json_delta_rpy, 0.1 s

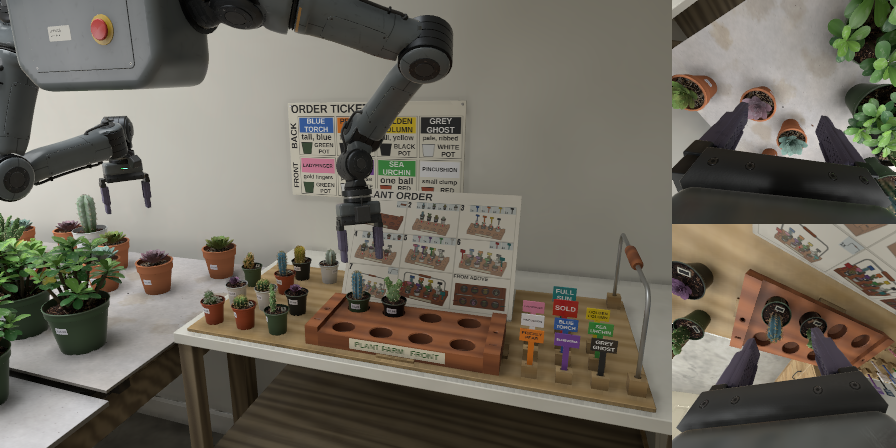R 281 -367 168, -18 -13 -97, 57 -82 0, 72. L 291 313 242, 0 0 -100, -82 58 0, 94. Base. Camera -794 -740 567, 89 36 -27, 37 -93 -3

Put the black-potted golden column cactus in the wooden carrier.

{"right": {"position": {"x": 3.4, "y": 23.3, "z": -0.1}, "rotation": {"roll": 0.8, "pitch": -0.5, "yaw": 1.2}}}
